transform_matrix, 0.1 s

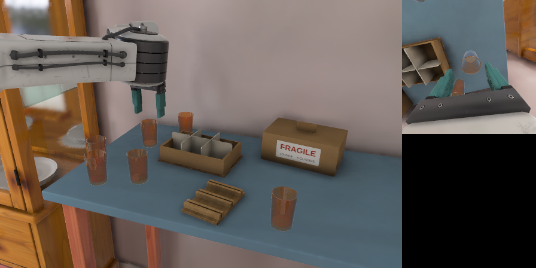R 955 33 116, 0 0 -100, 2 100 0, 73. Base. Camera 136 -533 461, 83 40 -39, 43 -90 0
matrix: -1.000 0.023 -0.001 0.955 0.023 1.000 -0.005 0.033 0.001 -0.005 -1.000 0.116; gripper: 0.073
base: 0.000 0.000 0.000

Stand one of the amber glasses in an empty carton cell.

matrix: -1.000 0.022 -0.002 0.954 0.022 1.000 -0.001 0.038 0.002 -0.001 -1.000 0.110
